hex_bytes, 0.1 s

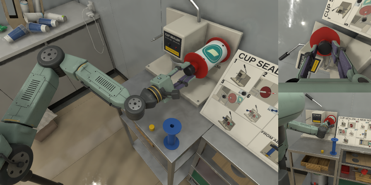R 124 431 455, 79 0 61, 23 93 -30, 42. Base. Camera 1446, -10 75 65, 99 13 0

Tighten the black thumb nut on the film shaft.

800800800800800800B31800800800
